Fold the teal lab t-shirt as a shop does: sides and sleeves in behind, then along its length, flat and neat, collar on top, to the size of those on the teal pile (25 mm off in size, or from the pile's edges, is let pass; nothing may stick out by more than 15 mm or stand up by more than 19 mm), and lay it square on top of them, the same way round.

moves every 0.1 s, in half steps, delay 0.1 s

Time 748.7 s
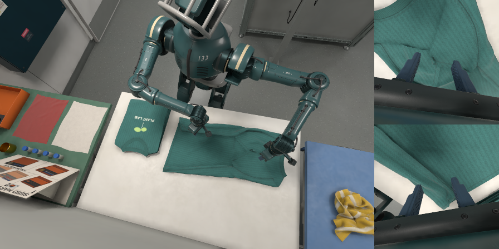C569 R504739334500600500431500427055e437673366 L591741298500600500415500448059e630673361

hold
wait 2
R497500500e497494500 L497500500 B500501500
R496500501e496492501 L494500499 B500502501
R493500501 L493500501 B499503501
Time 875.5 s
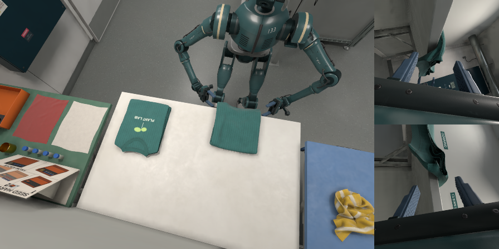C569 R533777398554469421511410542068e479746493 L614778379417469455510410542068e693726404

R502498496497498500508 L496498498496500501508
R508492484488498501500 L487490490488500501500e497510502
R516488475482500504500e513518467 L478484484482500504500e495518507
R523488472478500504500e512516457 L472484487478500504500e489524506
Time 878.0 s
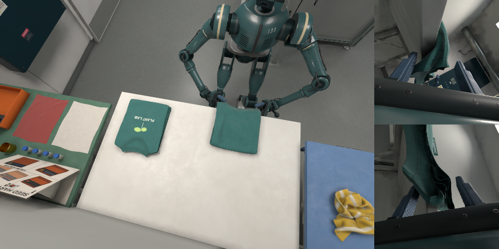C569 R549772387556459428513419557067e486754480 L595772376418458461514419557067e684734403

R500490503508500497484 L500490503509500498483
R500488500515500496500 L500484500513500497500
R499488496522500496490 L498488494519500495491
R498488491526500495500 L498490491525500493500
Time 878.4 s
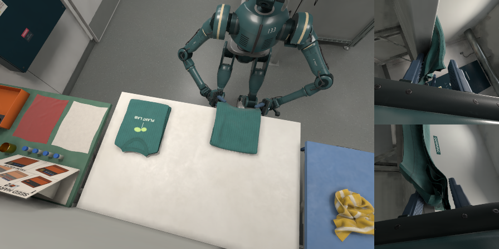C569 R549770387555463425511414551042e485753482 L595770376417463458512415551042e687732403

R497488490526500495490 L498490491528500493492
R497492490526500495490 L498492491528500493500
R497496490525500493500 L498494491526500495500
R498498494516500495503 L498498494518500496500
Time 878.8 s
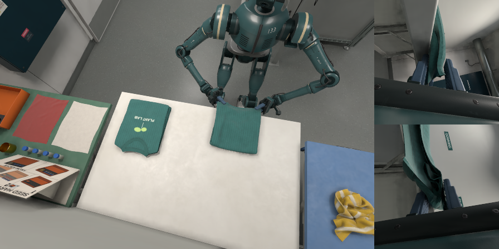C569 R548768385553477419507405531027e480748485 L595768374416478451507405531030e693726403

Le499492496
hold
hold
hold
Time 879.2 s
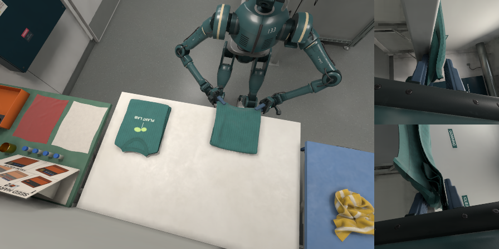C569 R548768385553479418506404529030e480748485 L594768374416479450507404528030e693724403

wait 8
R500500500502500499494 L502500499500500500494
R500504497506500498500 L500502497504500499500
R499506496510500497494 L499506496510500497494
R499508496507500499500 L499508496
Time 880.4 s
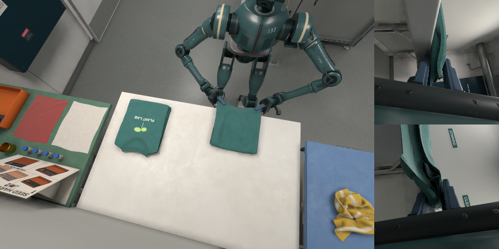C569 R548769385553481417505404526020e480748485 L594769374415481450506404526020e693724403

R498508497503500500494 L499508496503500500494
R499508498 L500508497
R499504498500500500495 L499504498500500500496
hold
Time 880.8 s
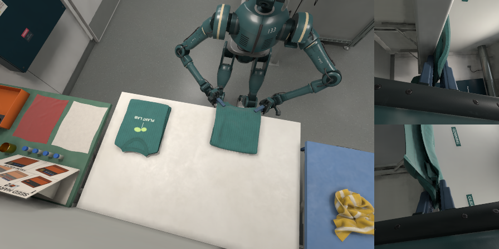C569 R548770384553482417505403524010e480748485 L594770373415482450506403524009e693725403

R500504500500500500497 L500502500500500500497
hold
L500500500
hold
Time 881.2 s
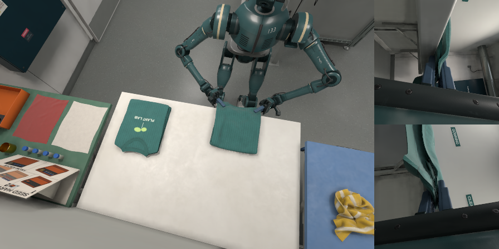C569 R548770384553482417505403524008e480748485 L594770373415482450506403524007e692725403

R500502500503500500500 L500500500500500500497
L500500500500500500504
hold
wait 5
Le511510514
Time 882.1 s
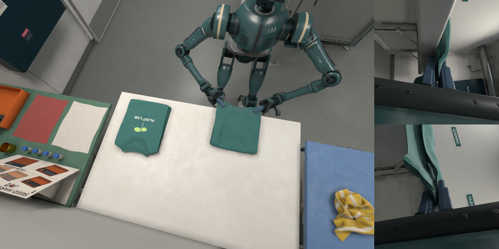C569 R548770384553482417505403524008e480748485 L594770373415482450506403524007e692725403

Le521522530
Le524528537
Le522528538
Le520528538
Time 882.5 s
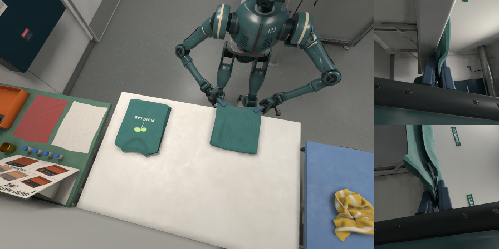C569 R548770384553483417505403524008e480748485 L594770373415482450506403524007e696729408

Le517528538
Le514528537
L500500500e512528539
Le510528538
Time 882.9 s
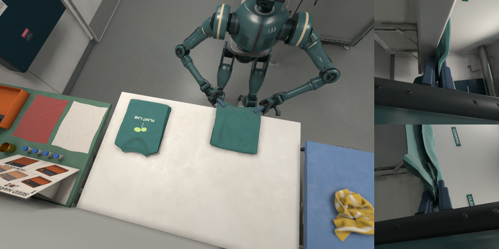C569 R548770384553482417505403524008e480748485 L594770373415483450506403524007e700736417

Le507528538
Le506526536
L500500500500502500500e503526536
Le501528537
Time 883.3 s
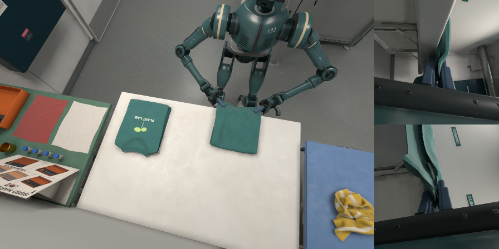C569 R548770384553482417505403524008e480748485 L594770373415483450506403524007e701742425

Le500528538
R499500498 L498496501502500499500e499522534
R499492498507500499500 L500488500506498498500
R499482498513500497500 L500480500510500497500
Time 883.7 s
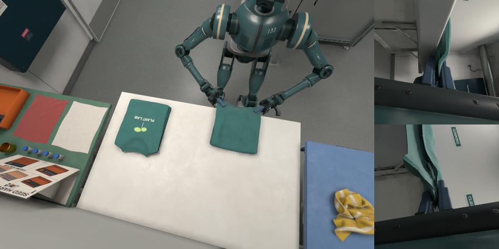C569 R548770384553483417505403524008e480748485 L594770373415483450506403523007e701746431

R500474500515500496500 L500474500513500497500
R500470500515500496500 L500472500515500496500
R499468498515500496500 L500472500516500495500
R499470498515500496500 L502470499516500495500
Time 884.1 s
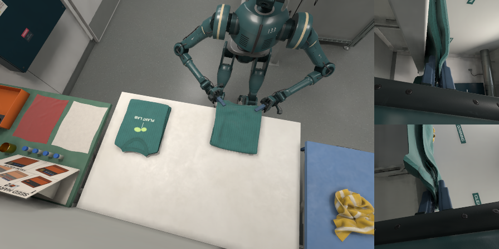C569 R548765384553490416503401514008e478746487 L594765373415490448503401514007e703744433

R499470498516500495500 L500468497518500496500
R498468497519502495500 L499468498518500496500e501514530
R501464494519500495500 L496466498518500496500e484542551
R502464496518498494500 L496464498520500497500e460568572
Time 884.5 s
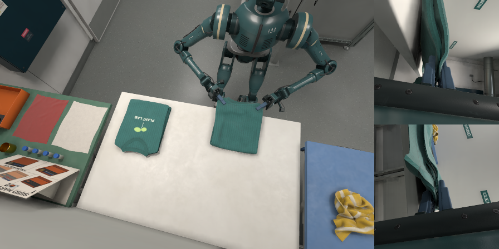C569 R548758383552500415500400500008e481749494 L594758372415500448500400500007e704746440

R498464494521500494500 L498462494520502497500e442574568
R494466492522500496500 L503466490521500494500e442558543
R493466491523502494500 L501464489522500493500e451538513
R496464488523500494500 L499464488523498494500e463522488
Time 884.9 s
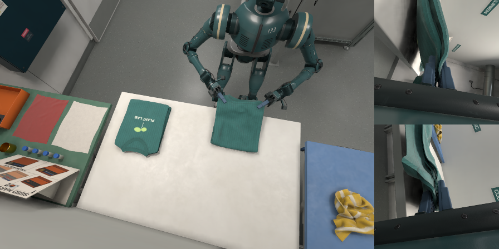C569 R548751382553509416496401487008e493759498 L594751371414509449497401487007e696757449

R497462487523500494500 L499462488523500494500e472514471
R497458487523500494500 L499462488523500494500e477506457
R497458490525500493497 L497460490525500493500
R498460491525500493500 L497460490526500495500
